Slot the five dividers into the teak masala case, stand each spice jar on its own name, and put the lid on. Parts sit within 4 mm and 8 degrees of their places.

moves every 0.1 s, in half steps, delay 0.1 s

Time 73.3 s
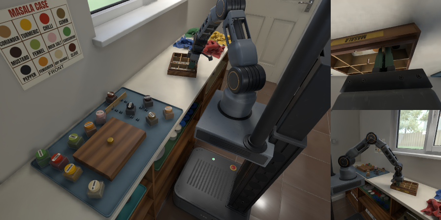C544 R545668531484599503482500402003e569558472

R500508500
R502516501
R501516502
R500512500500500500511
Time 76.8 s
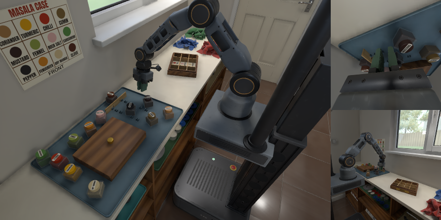C544 R468658452490599487579500438014e533553435

R377502433499484502500
R383502435498486501500
R398502443498488501500
R418502452499492502500
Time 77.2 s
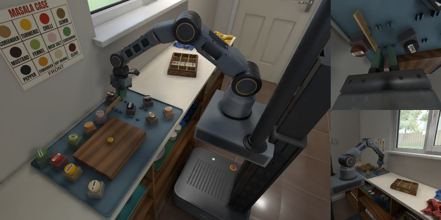C544 R443658438492599486586500449014e519567429

R445500466
R468500481500498500500
R486500492
hold
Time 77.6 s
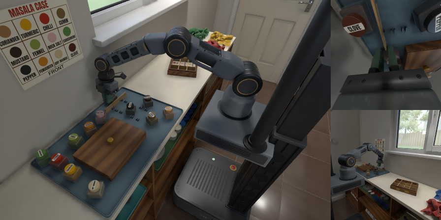C544 R430658430493599485588499452014e512579426

hold
hold
R499508502
R499516502
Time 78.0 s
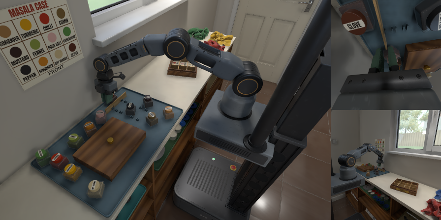C544 R430659430492599485588500452014e512579426

R499532502
R498542501499500502500
R500548500
R500544500
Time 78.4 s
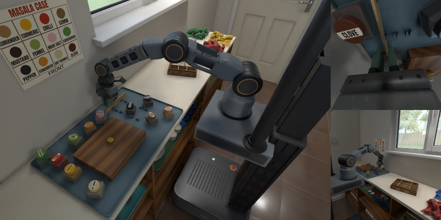C544 R429665430492598485588500452014e511582426

R500532500
R500520500
R500510500
R500506500500500500486
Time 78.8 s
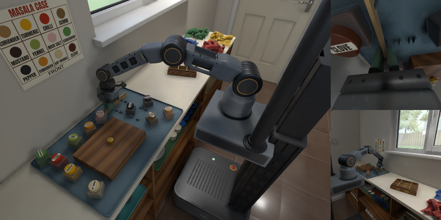C544 R430671430492598485588500452014e510586426

hold
hold
hold
hold
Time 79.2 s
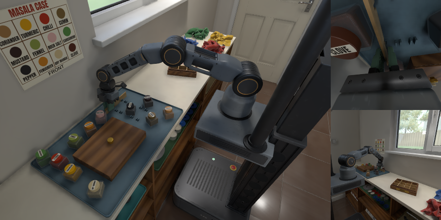C544 R429672430492598485588500452012e509586426

hold
R502498501
R502490501
R502480501
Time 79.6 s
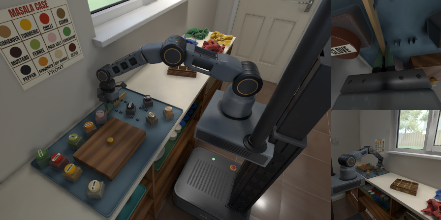C544 R430671430492598485588500452003e510586426

R510466494
R520456489
R536446481
R550446478
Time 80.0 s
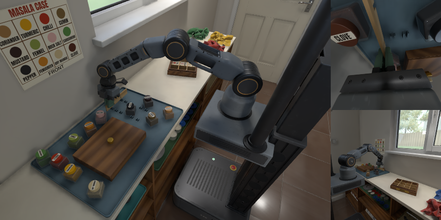C544 R432664429491598485588500452003e512580426

R559452489501504498500
R564460509501510498500
R567470543500518500500
R567478572500526500500
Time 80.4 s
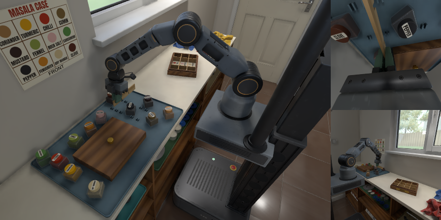C544 R447654430490598486584501446003e523560425

R569486598501530498500
R569490610501532498500
R570492617500534500500
R569492619500536500500
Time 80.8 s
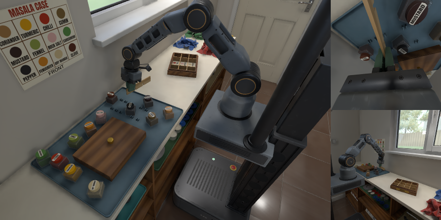C544 R459652449488598488572500431003e530554431

R569496619501536498500
R569498619501536498500
R569500619501534498500
R569500619500534500500
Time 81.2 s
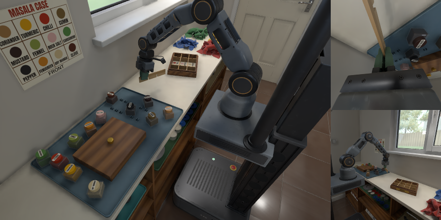C544 R474651473485598491552500414003e538551441

R569502619500536500500
R569500619502536499500
R571502619502534499500
R569504619501534498500
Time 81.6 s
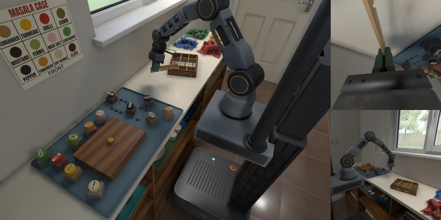C544 R490651500483598496526500403003e547552453

R569506619500536500500
R569508619500534500500
R569510619502534501500
R568512616502534499500
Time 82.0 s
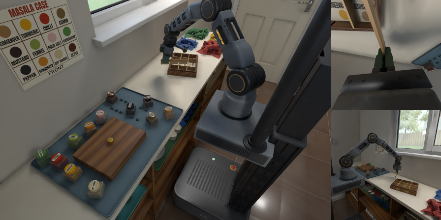C544 R505652525482598499501500400003e552558465

R564516607502528499500
R557522595500522500500
R544526574500514500500
R532526557500508500500
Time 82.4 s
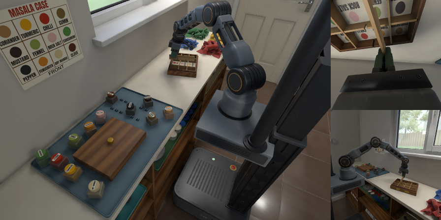C544 R516656543483598502485499401003e556565473

R521520537
R513514522
hold
hold
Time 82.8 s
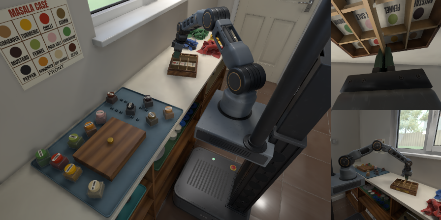C544 R520660550483598502483499401003e558572478

R498500499
hold
R500502500
R500504500
R499510502501500498500
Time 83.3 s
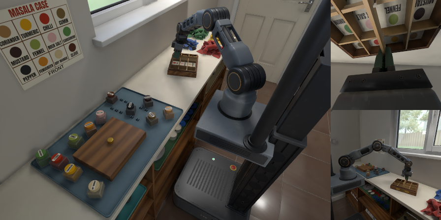C544 R520660550483598503483500401003e557573479

R498512501
R498510501
R501506498
hold
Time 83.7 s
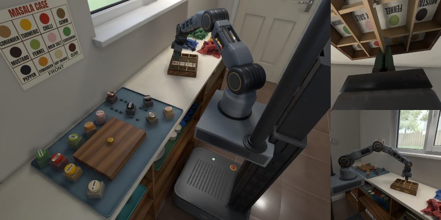C544 R520662550484599503483500401003e557574479

R499502496
hold
hold
R500502500
R499504502
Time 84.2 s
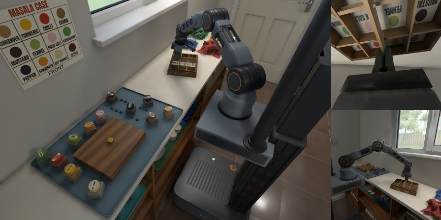C544 R520662550484599503483500401003e557574479

hold
R502502501
hold
R500500500
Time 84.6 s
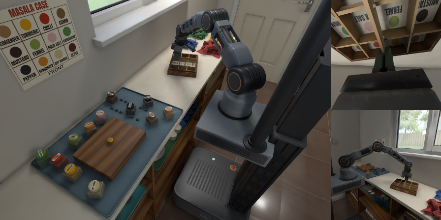C544 R520663550484599503483500401003e557574479

hold
hold
R500506500
R500514500
R500516500
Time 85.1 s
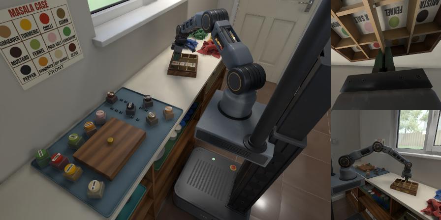C544 R520664550484599503483500401003e557575479

R499514502
R500510500
R500510500
R500506500
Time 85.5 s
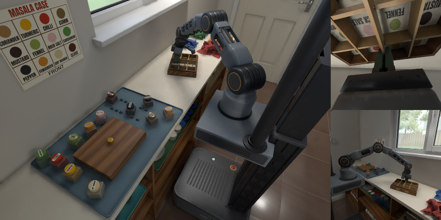C544 R520667550484599503483500401003e557576480

hold
hold
R500508500
R500516500
R500518500
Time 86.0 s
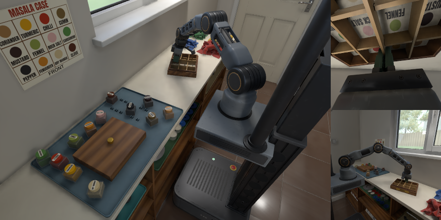C544 R520668550484599503483500401003e556577481

R500512500500500500511
hold
hold
hold
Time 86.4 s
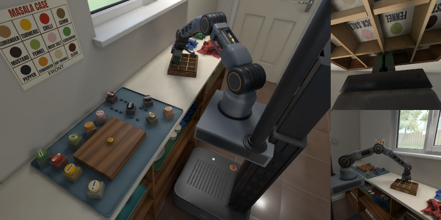C544 R520671550484599503483500401003e556579481

hold
hold
hold
hold
R500494500
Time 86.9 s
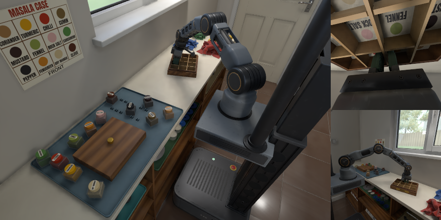C544 R520671550484599503483500401014e556579481

R500486500
R500474500
R501464498
R500454492500496500500
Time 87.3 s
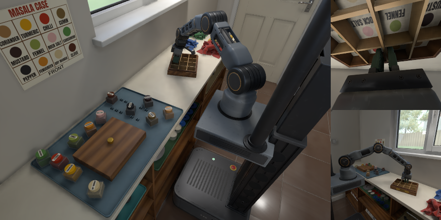C544 R520667550484599503483500401014e556577481

R498452479500490500504
R494458455501480498500
R492466431501468498510
R489476404499454496500
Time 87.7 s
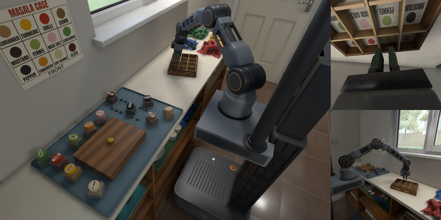C544 R519658543484599502494501400020e557569476

R487482382499444496506
R486488370500438494500
R489490368502436494506
R489494368502436494500
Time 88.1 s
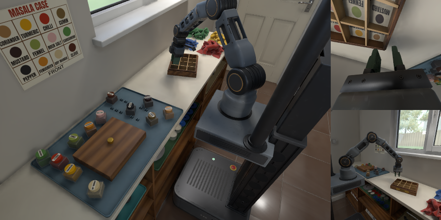C544 R516654516489599496539501408036e556552460

R487496368501436496506
R485498367501436496500
R487500368503434497505
R487500368503434497500
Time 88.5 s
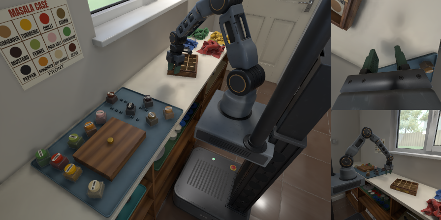C544 R514653488494600494576501435047e556543446

R487500368503436497503
R486502370503436497500
R486504370505436497500
R484506369504436499500
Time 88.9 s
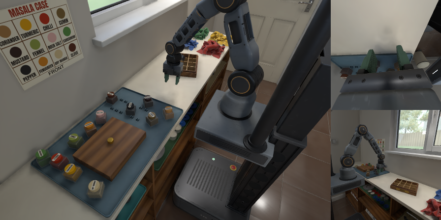C544 R511654464498600495596500471050e556539436

R484508369504438499500
R486510372504440499500
R487514380502446501500
R488516399501456502500
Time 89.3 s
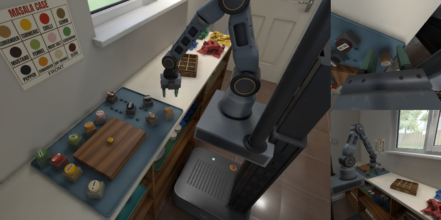C544 R508655438500600500599500514050e556537424

R491516421500468500500
R493514448500482500500
R494512469
hold
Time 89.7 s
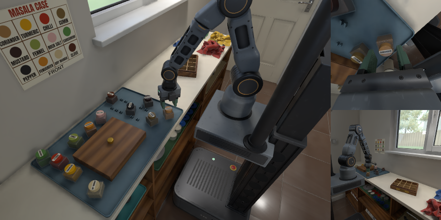C544 R507658424500600501594500533050e553537418

hold
R500500500
hold
hold
R500506500
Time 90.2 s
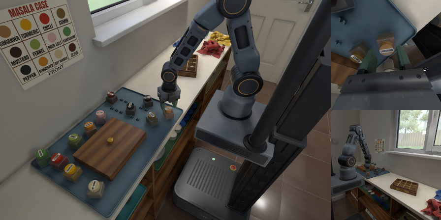C544 R506659422500600500594500533050e552537418

R502512501500500500497
R504520501
R504524501
R502522501
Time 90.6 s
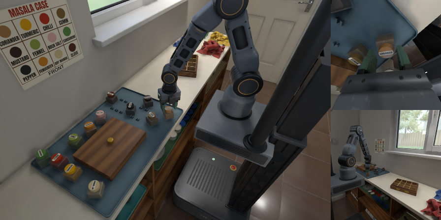C544 R507662423500600500594500533050e550538418

R500516500500500500495
R500508500
R500504500500500500481
hold
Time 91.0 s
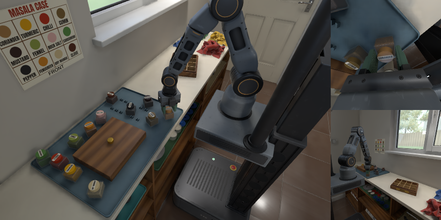C544 R507665423500600500594500533040e547540418

hold
hold
R500498500
R500490500
R500480500
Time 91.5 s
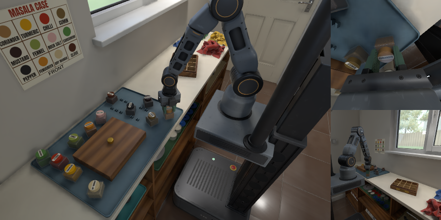C544 R507664423500600500594500533035e547540418

R500462500
R499446504
R502436515500496500500
R504436532500490500500
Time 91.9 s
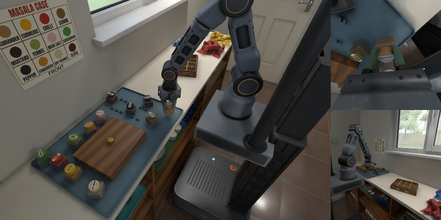C544 R507654424500600500594500534035e557535418

R506446560500482500500
R508460585500476500500
R510476608500468500500
R512484624502464501500
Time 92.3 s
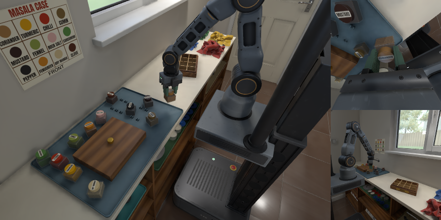C544 R509645440499600499587501549035e564533421

R513492632502462499500
R513494634502460499500
R513498634502460499500
R513498634502460501500
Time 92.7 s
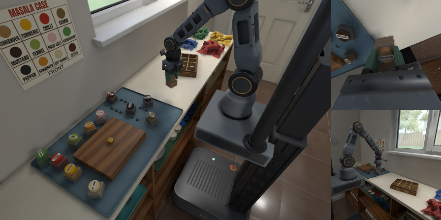C544 R511643464500600499572501569035e562535428

R513500634502460501500
R511502634502460499500
R511506634502462499500
R513508634502462501500
